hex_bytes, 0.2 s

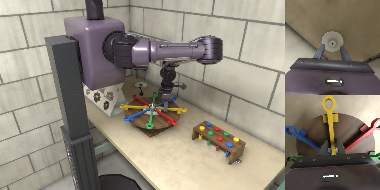R 124 622 1004, -1 100 4, -13 4 -99, 28. L -20 670 1547, -1 100 0, -99 0 13, 52. Base. Camera 743, 0 47 88, 100 1 0

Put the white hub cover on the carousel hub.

80F80477B800800800BF27C27F4880800800800877800800800
